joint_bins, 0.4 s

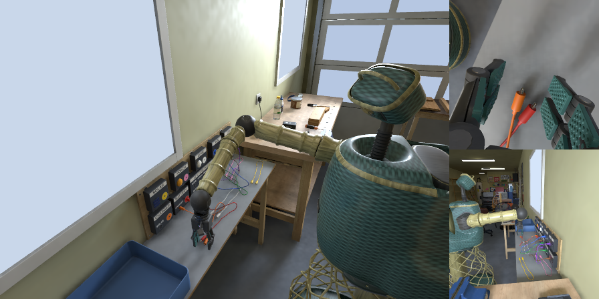R joints 98 16 69 101 -84 -67 -9, 666 128 39, -1 5 -100, 100 2 -1, 56. Torso joints 621. Base. Camera 325 843 942, 27 -84 -48, -96 -29 -2

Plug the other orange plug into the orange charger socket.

123 127 126 126 123 131 130 50 130 128 128 128
